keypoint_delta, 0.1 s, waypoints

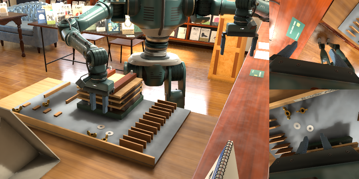R -128 516 949, 0 100 1, -90 -1 45, 42. L 440 339 1137, 0 100 0, -99 0 13, 110. Base. Camera 603, 1 42 91, 100 -2 0

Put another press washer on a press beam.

R507521485500500496500500496 L502500500500498500491502501 B500500500
